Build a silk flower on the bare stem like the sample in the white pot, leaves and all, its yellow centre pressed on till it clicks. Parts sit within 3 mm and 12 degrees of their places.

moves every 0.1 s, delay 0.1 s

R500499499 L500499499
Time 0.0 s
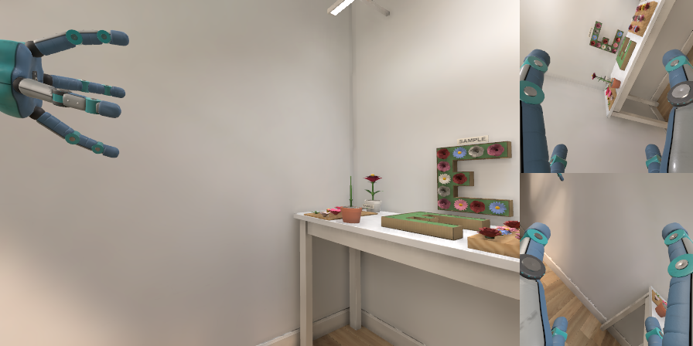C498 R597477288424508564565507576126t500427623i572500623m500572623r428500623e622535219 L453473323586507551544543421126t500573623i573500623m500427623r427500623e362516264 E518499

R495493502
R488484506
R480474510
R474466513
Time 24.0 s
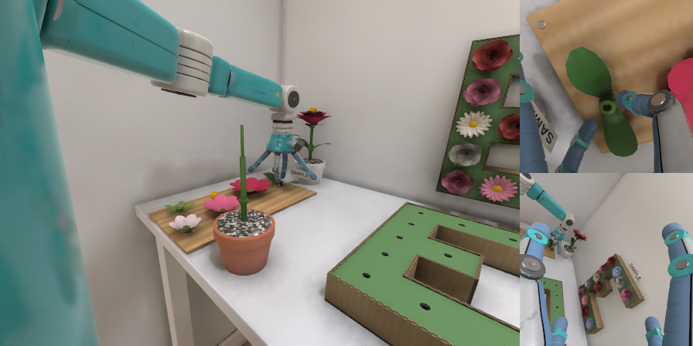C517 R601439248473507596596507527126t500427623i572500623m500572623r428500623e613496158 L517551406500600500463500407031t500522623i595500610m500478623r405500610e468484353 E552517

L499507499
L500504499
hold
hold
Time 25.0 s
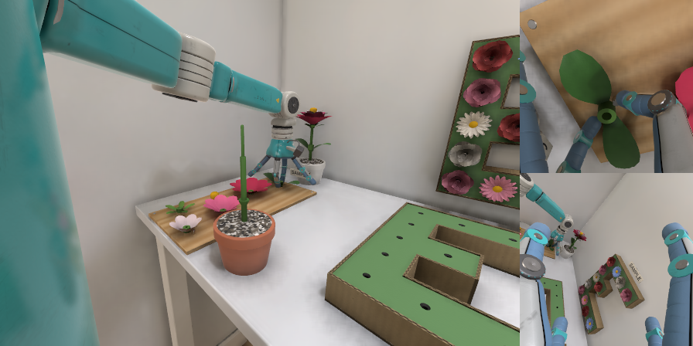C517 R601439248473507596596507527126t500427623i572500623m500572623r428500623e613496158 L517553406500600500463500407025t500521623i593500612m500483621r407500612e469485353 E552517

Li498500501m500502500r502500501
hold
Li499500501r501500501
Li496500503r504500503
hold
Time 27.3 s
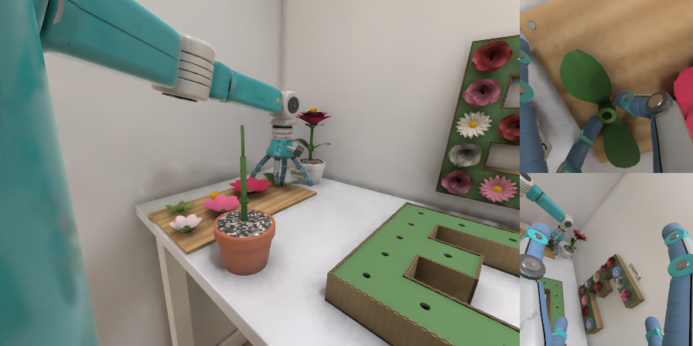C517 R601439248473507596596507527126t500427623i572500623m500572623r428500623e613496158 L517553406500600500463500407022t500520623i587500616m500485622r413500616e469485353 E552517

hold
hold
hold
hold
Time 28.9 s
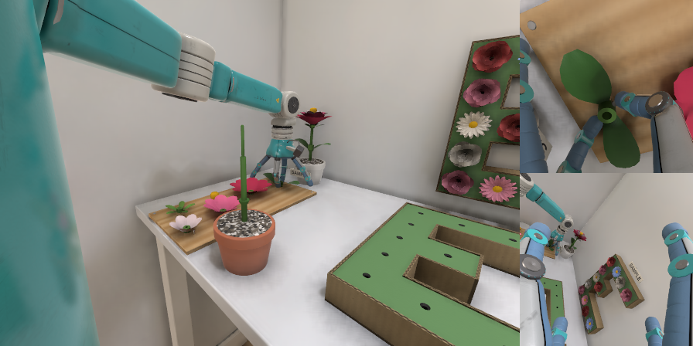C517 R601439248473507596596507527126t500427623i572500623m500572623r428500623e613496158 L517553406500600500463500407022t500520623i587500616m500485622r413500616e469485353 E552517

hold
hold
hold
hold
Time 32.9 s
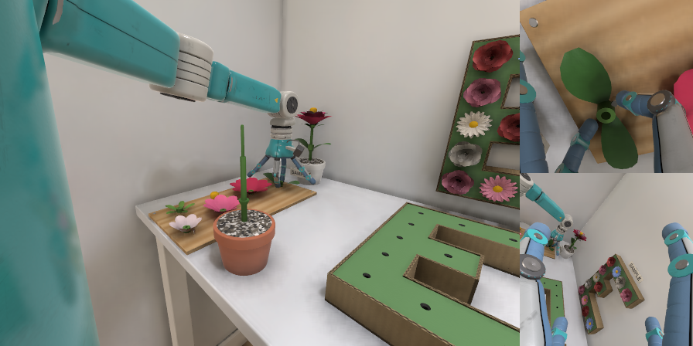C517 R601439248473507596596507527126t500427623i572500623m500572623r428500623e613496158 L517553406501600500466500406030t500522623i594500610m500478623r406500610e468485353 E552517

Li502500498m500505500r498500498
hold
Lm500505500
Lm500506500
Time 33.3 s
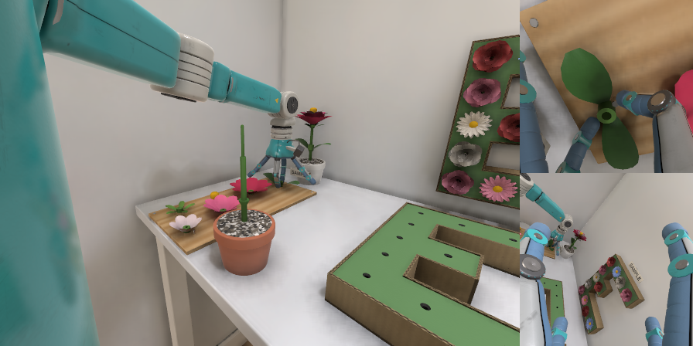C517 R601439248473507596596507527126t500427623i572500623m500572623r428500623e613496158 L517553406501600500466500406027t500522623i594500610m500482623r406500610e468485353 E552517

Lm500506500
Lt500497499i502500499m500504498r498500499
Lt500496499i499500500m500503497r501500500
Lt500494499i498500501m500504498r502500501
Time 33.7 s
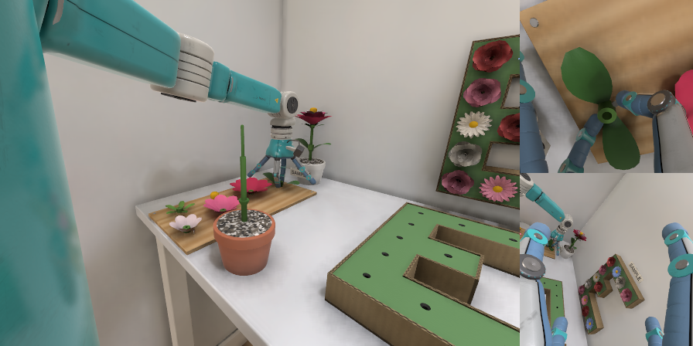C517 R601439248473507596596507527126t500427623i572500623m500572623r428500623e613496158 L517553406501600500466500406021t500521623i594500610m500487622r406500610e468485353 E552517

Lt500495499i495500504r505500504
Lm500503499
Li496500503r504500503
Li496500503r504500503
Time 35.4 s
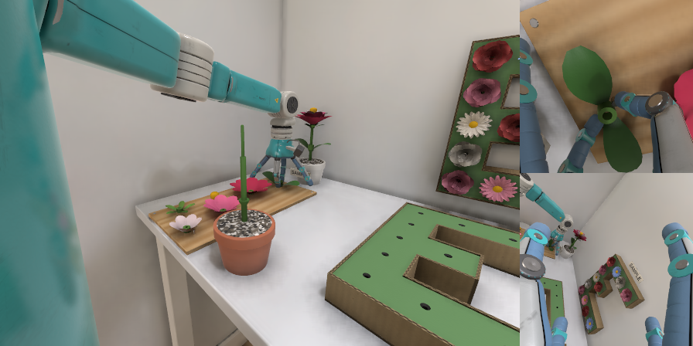C517 R601439248473507596596507527126t500427623i572500623m500572623r428500623e613496158 L517553406501600500466500406020t500520623i587500616m500487622r413500616e468485353 E552517

hold
hold
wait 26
L499498500
L499496500
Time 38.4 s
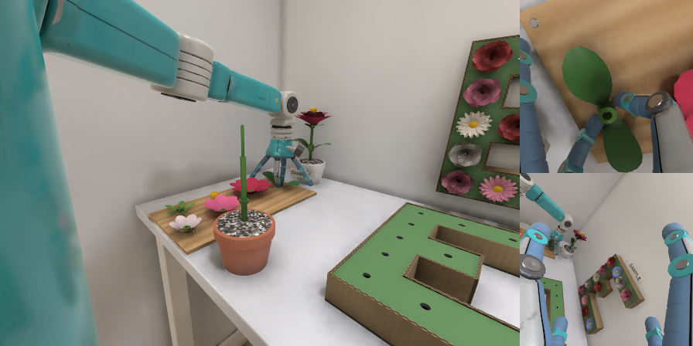C517 R601439248473507596596507527126t500427623i572500623m500572623r428500623e613496158 L517553406501600500466500406020t500520623i587500616m500487622r413500616e468485353 E552517

L500493500t500496498
L500490499m500503499
L500487499m500503499
L499484499t500499500
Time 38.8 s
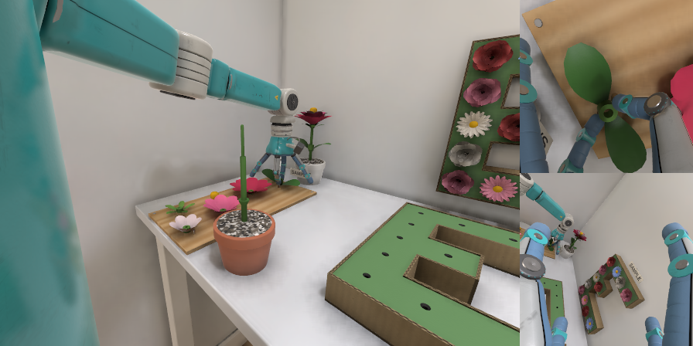C517 R601439248473507596596507527126t500427623i572500623m500572623r428500623e613496158 L517551406500600500466500406016t500517622i587500616m500488622r413500616e467484353 E552517

L499485500
L499487500
L500492499
Lm500503499
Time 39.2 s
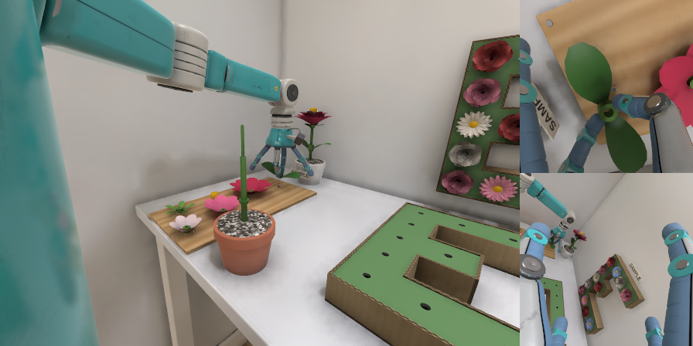C517 R601439248473507596596507527126t500427623i572500623m500572623r428500623e613496158 L516545406501600500466500406016t500517622i587500616m500489622r413500616e466481354 E552517

hold
Lt500498499
L499497498
L497491489499500501500
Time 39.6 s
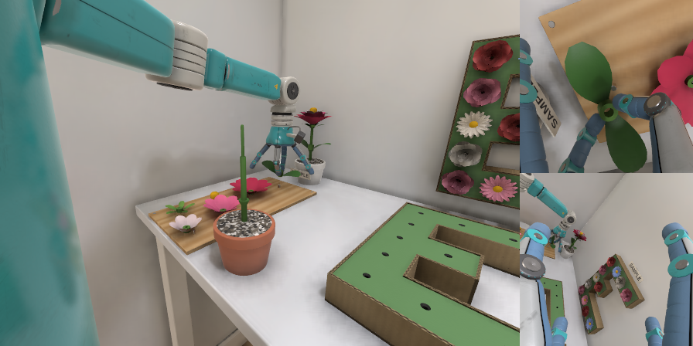C517 R601439248473507596596507527126t500427623i572500623m500572623r428500623e613496158 L517544405501600500466500406015t500517622i587500616m500489622r413500616e466480354 E552517

L494484479498500501500
L492477468497501501500
L491473461496501501500
L491472459495502502500
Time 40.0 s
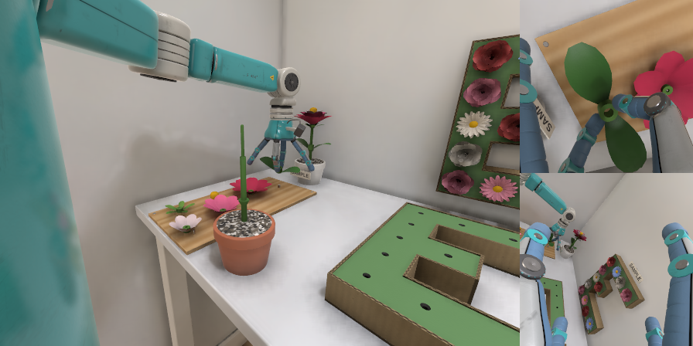C517 R601439248473507596596507527126t500427623i572500623m500572623r428500623e613496158 L514537395499600497465496406015t500517622i587500616m500489622r413500616e454474355 E552517

L491471459495502502500
L491471458495501502500
L491471458495501502500
L491471459495502502500
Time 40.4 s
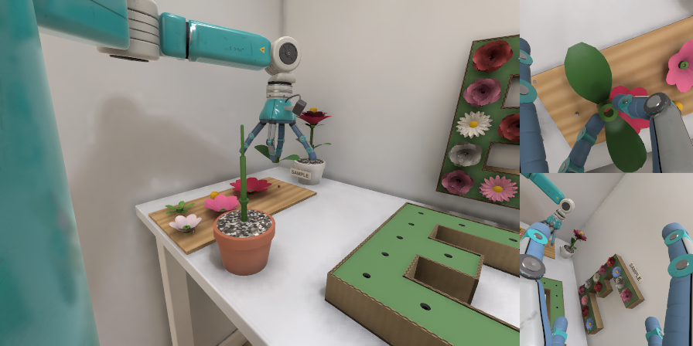C517 R601439248473507596596507527126t500427623i572500623m500572623r428500623e613496158 L510527379496600491463490408015t500517622i587500616m500489622r413500616e446468355 E552517

L491471459495502501500e486483496
L491472459495501501500
L491471459495501502500
L491471459495502502500
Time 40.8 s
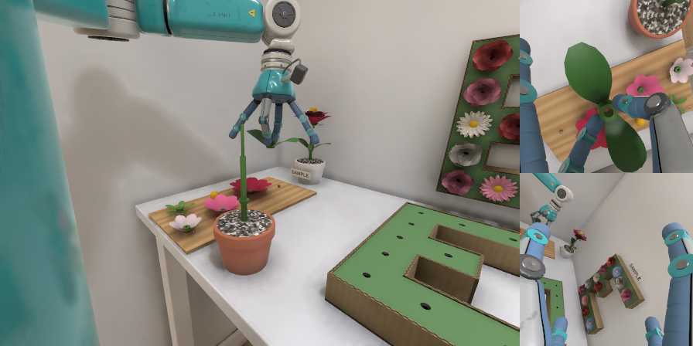C517 R601439248473507596596507527126t500427623i572500623m500572623r428500623e613496158 L506514361493599485461483409015t500517622i587500616m500489622r413500616e439461353 E552517

L491472459495502502500
L491473461495501502500
L492475465496501502500
L494480472497501501500
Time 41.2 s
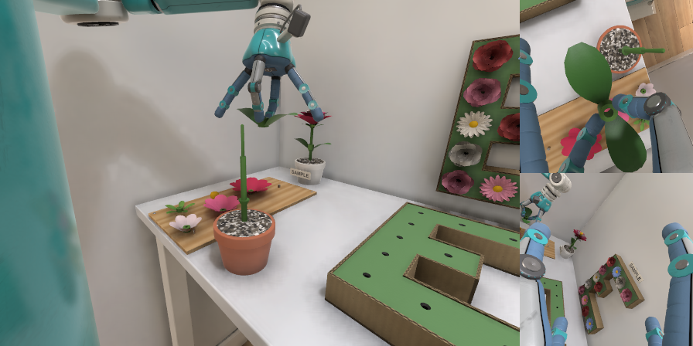C517 R601439248473507596596507527126t500427623i572500623m500572623r428500623e613496158 L502503343490597478460476412015t500517622i587500616m500489622r413500616e435457351 E552517

L496487481497501500500
L498493490
hold
hold
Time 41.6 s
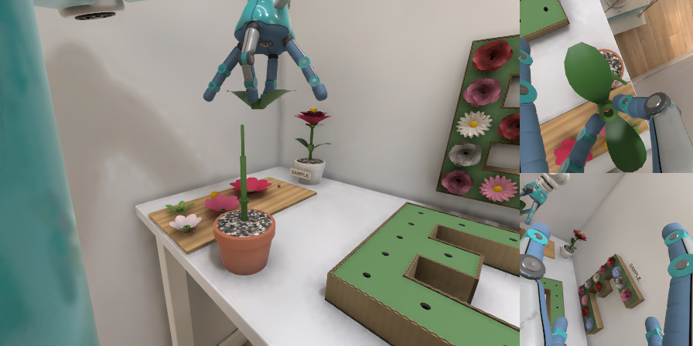C517 R601439248473507596596507527126t500427623i572500623m500572623r428500623e613496158 L500497334489596475459473413015t500517622i587500616m500489622r413500616e434455351 E552517

hold
L499499500
L498499498
L494499492
L489498486m500503498
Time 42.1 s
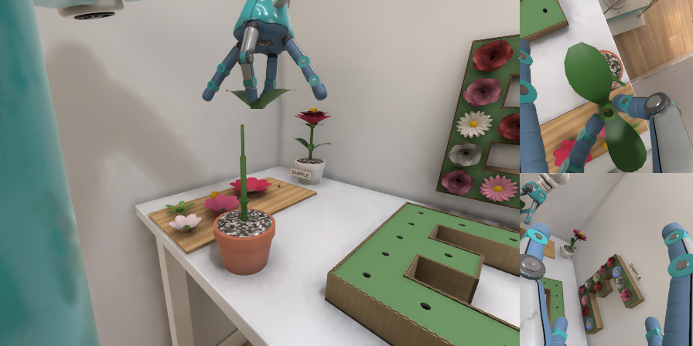C517 R601439248473507596596507527126t500427623i572500623m500572623r428500623e613496158 L500497333489596475459472413015t500517622i587500616m500489622r413500616e434455350 E552517

L488498484
L489499486
L494499493m500503499
L498499498
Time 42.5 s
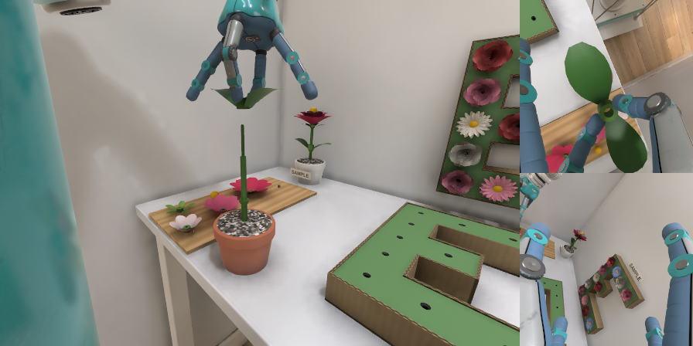C517 R601439248473507596596507527126t500427623i572500623m500572623r428500623e613496158 L495497327489596475459472413015t500517622i587500616m500489622r413500616e429454349 E552517

hold
hold
L499498499500500499500
hold
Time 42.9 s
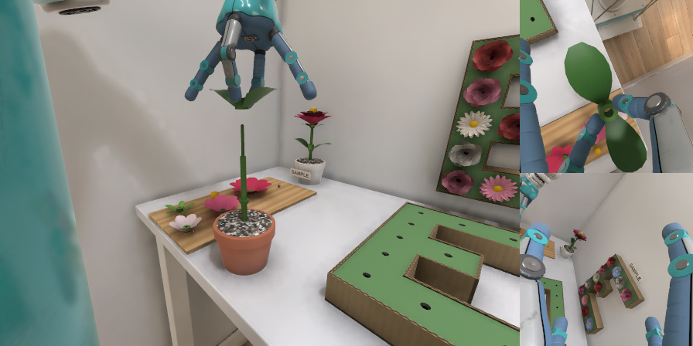C517 R601439248473507596596507527126t500427623i572500623m500572623r428500623e613496158 L495497327489596475459473413015t500517622i587500616m500489622r413500616e429453349 E552517

L500499500500499499500
L500499500
hold
hold
L499499499500501500500
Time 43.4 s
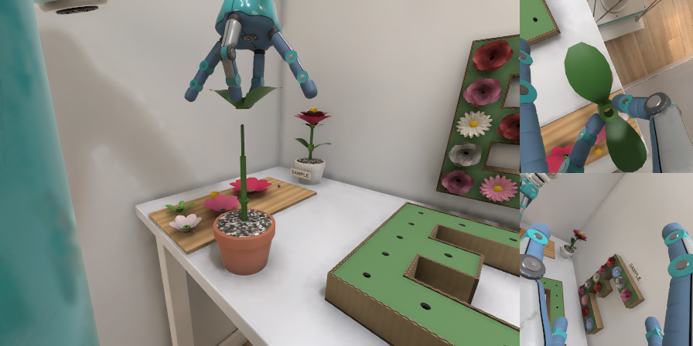C517 R601439248473507596596507527126t500427623i572500623m500572623r428500623e613496158 L495497327490596475459473413015t500517622i587500616m500489622r413500616e429453349 E552517

L499499499500501501500
hold
hold
hold
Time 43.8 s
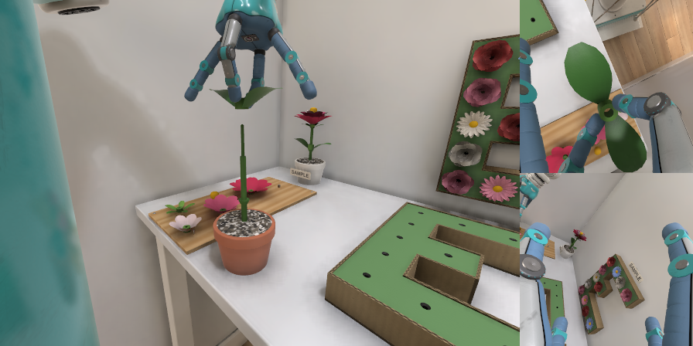C517 R601439248473507596596507527126t500427623i572500623m500572623r428500623e613496158 L495497327489596475459472413015t500517622i587500616m500489622r413500616e429453349 E552517

L500498500500500499500
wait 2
L499499499
hold
L499500499
L499503500
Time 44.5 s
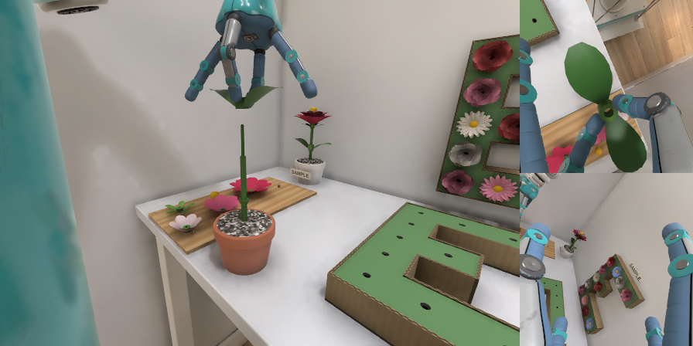C517 R601439248473507596596507527126t500427623i572500623m500572623r428500623e613496158 L495497327490596475459473413015t500517622i587500616m500489622r413500616e429453349 E552517

L498506500
L499507500
L499507500
L500507499
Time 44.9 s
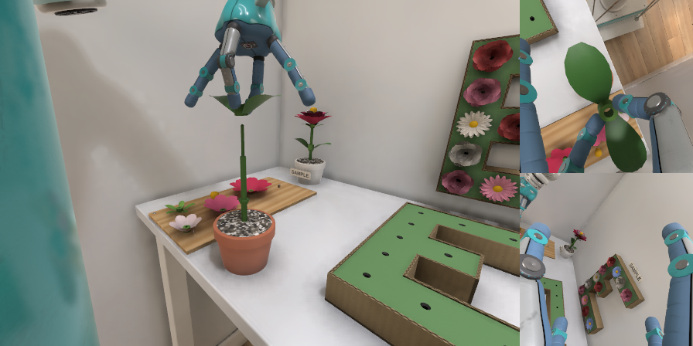C517 R601439248473507596596507527126t500427623i572500623m500572623r428500623e613496158 L495500327490596475459473413015t500517622i587500616m500489622r413500616e428454349 E552517

L499508499
L499513499
L499519500e499502500
L500521500
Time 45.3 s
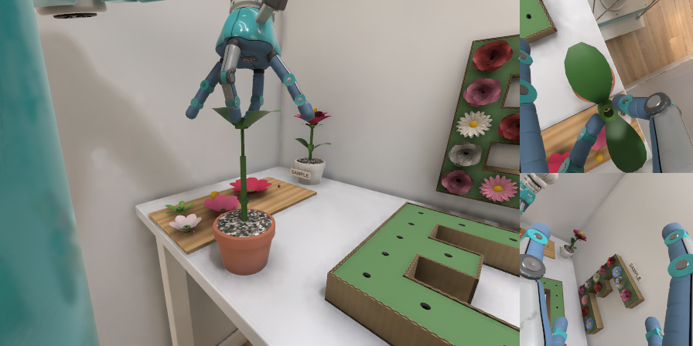C517 R601439248473507596596507527126t500427623i572500623m500572623r428500623e613496158 L495504327490596475459473413015t500517622i587500616m500489622r413500616e428455349 E552517

L500518500
L499511499
hold
hold
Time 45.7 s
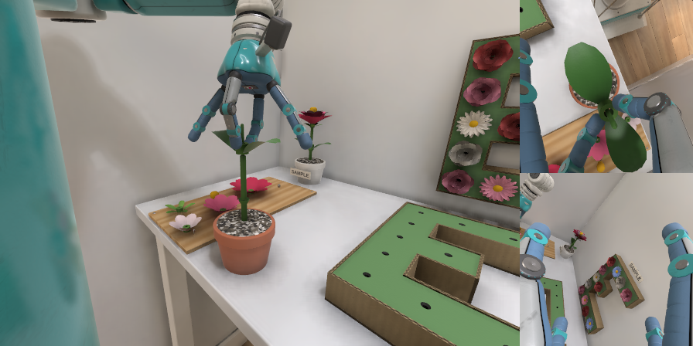C517 R601439248473507596596507527126t500427623i572500623m500572623r428500623e614495158 L495512327490596474459473413015t500517622i587500616m500489622r413500616e428457349 E552517

hold
Lt500499500m500502499
Lt500499500m500501500
Lt500502500m500498500
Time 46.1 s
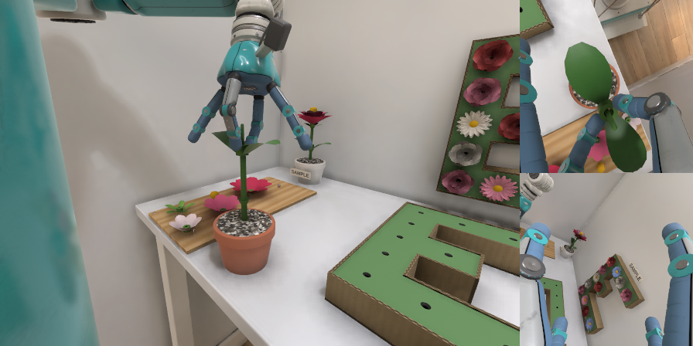C517 R601439248473507596596507527126t500427623i572500623m500572623r428500623e613495158 L495512327490596474459473413016t500517622i587500616m500489622r413500616e428457349 E552517

Lt500503500m500497500
Lt500504500m500496500
Lt500502500i503500498m500494500r497500498
Lt500499500i506500496m500494500r494500496
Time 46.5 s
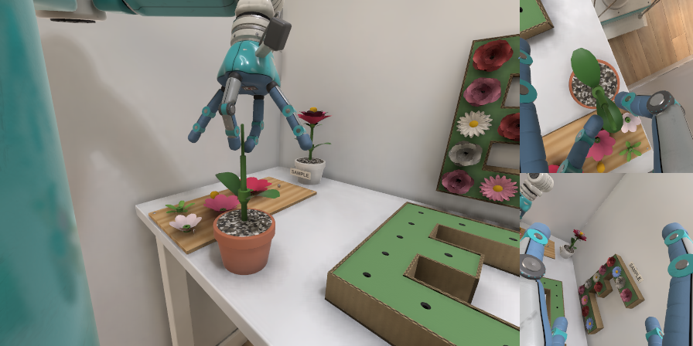C517 R601439248473507596596507527126t500427623i572500623m500572623r428500623e613495158 L495512327490596474459473413022t500521622i587500616m500486622r413500616e428457349 E552517

Lt500499501i507500494m500495501r493500494
L500498500i506500495r494500495
L500496500
L499491499500498500500t500501500
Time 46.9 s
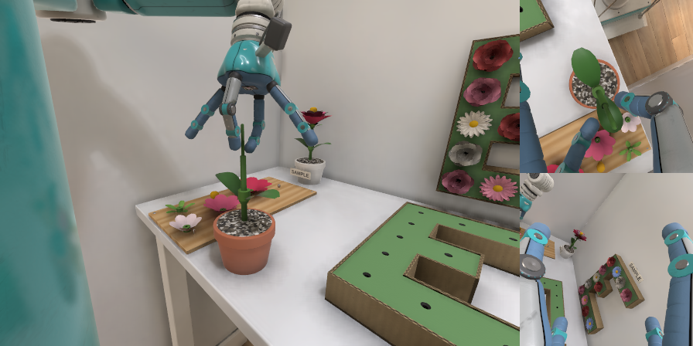C517 R601439248473507596596507527126t500427623i572500623m500572623r428500623e613495158 L495512327490596474459473413027t500520623i594500610m500480623r406500610e428457349 E552517

L499486499502496500500i502500499m500499500r498500499
L499485499504492500500
L500487499505487500500
L499489498506484500500i501500499r499500499
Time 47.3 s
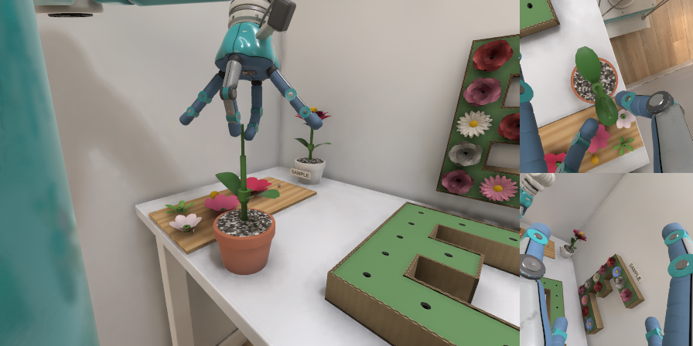C517 R601439248473507596596507527126t500427623i572500623m500572623r428500623e613495158 L495506327493597478470477407028t500521623i595500610m500479623r405500610e427454348 E552517

L499490498507484499500
L499490498507484499500
L500490498507484500500
L500490499507484500500
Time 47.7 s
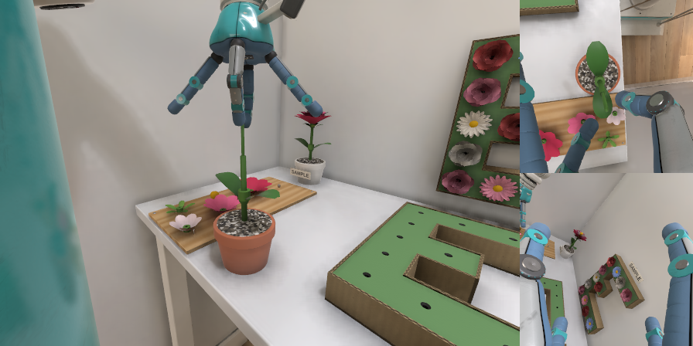C517 R601439248473507596596507527126t500427623i572500623m500572623r428500623e614495158 L495502327498599487494487401028t500521623i595500609m500479623r405500609e425452347 E552517

L499490499506484500500
L499490498506485500500
L499491498506487500500
L500493499505489500500
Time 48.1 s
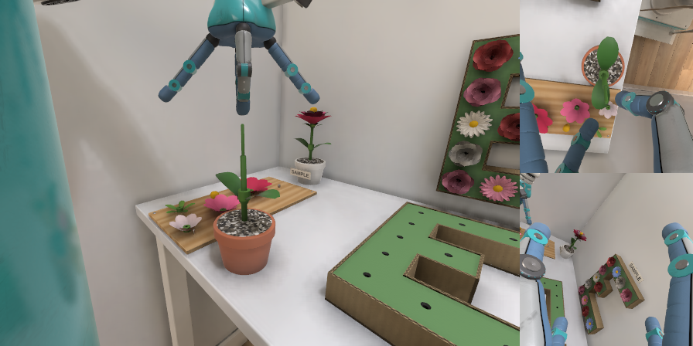C517 R601439248473507596596507527126t500427623i572500623m500572623r428500623e614495158 L495498326500600497516497401028t500521623i595500609m500479623r405500609e425451347 E552517

L500495499503492500500
L499497499502496500500
hold
hold
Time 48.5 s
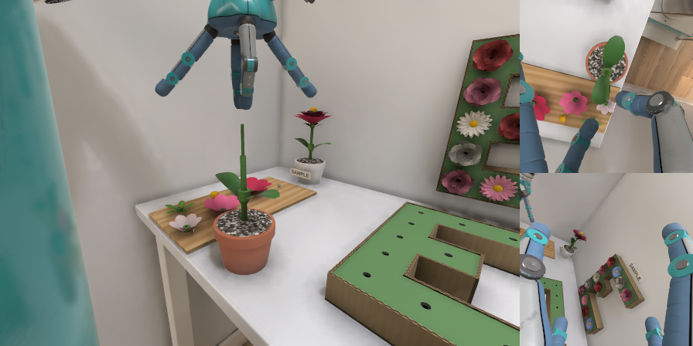C517 R601439248473507596596507527126t500427623i572500623m500572623r428500623e614495158 L495497326500600500524500403028t500521623i595500609m500479623r405500609e426450347 E552517

hold
L493499506502495501500t500506500m500494500
L486499514505491503500
L480500520507488504500
L478501523508486505500
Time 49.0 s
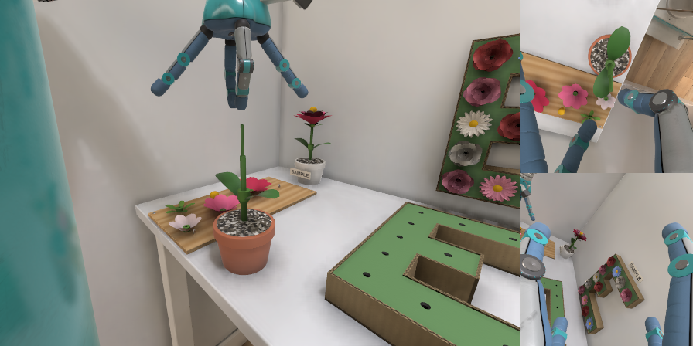C517 R601439248473507596596507527126t500427623i572500623m500572623r428500623e613495158 L492497330498600504530504405036t500525623i595500609m500476623r405500609e423450346 E552517

L477504523509485506500
L478506522509485506500
L478510522508485505500
L477515523507485503500
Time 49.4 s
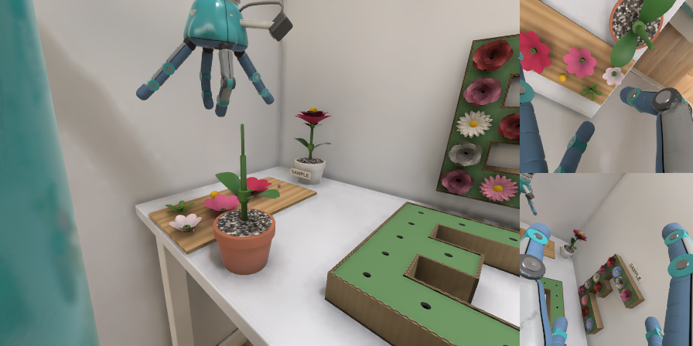C517 R601439248473507596596507527126t500427623i572500623m500572623r428500623e614495158 L481500341486598516552521417040t500527623i595500609m500473623r405500609e416450342 E552517

L475524525502485499500
L474533527497487495500
L476539525496488493500
L478542522496488493500
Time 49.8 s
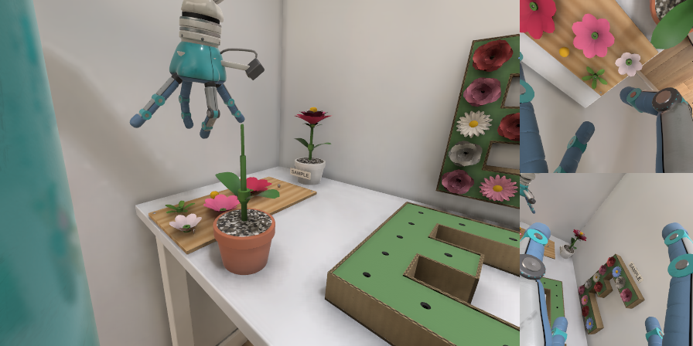C517 R601439248473507596596507527126t500427623i572500623m500572623r428500623e614495158 L472510351485598514567521429040t500527623i595500609m500473623r405500609e408450337 E552517

L480544521496488493500
L480544520496489493500
L481541518496490494500
L483537516496490494500
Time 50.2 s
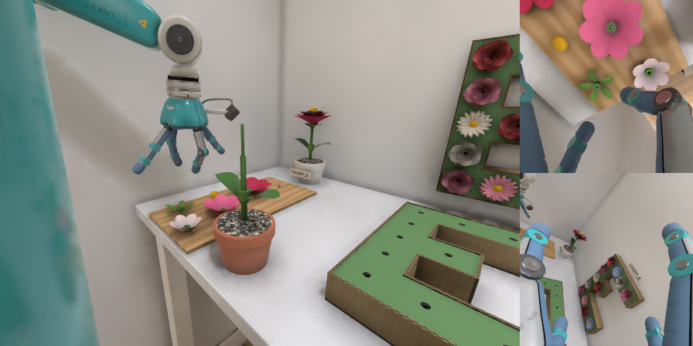C517 R601439248473507596596507527126t500427623i572500623m500572623r428500623e614495158 L463530361493600505580508441040t500527623i595500609m500473623r405500609e404450333 E552517

L488529513497492495500
L491519509499495497500
L495508504
hold
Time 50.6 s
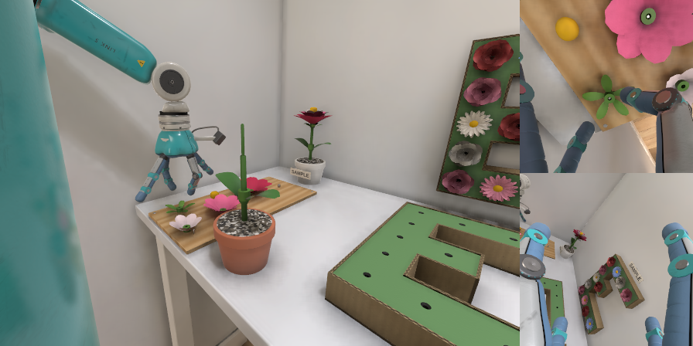C517 R601439248473507596596507527126t500427623i572500623m500572623r428500623e614495158 L458544367500600500587500451040t500527623i595500609m500473623r405500609e405452335 E552517

L500499500500500500500
hold
L500500499
L500507497500499500500
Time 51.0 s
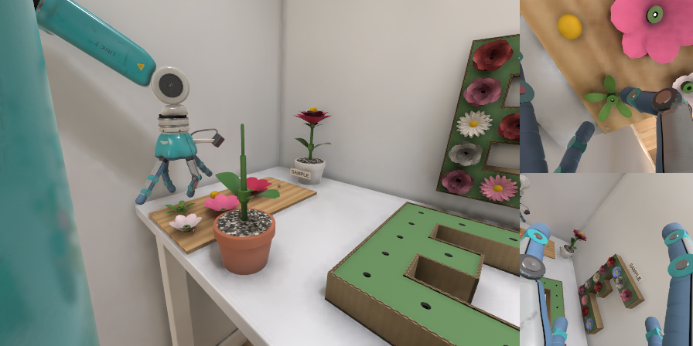C517 R601439248473507596596507527126t500427623i572500623m500572623r428500623e614495158 L458545367500600500587500451040t500527623i595500609m500473623r405500609e405452335 E552517

L500515496
L500517498
L500514500
L500511499
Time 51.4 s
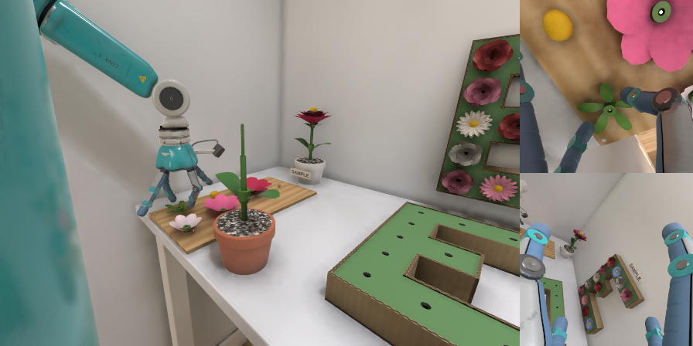C517 R601439248473507596596507527126t500427623i572500623m500572623r428500623e614495158 L458552366500600500588500452040t500527623i595500609m500473623r405500609e407454338 E552517

L499508499
hold
L499501500
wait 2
Lt500492500i501500499m500508500r499500499
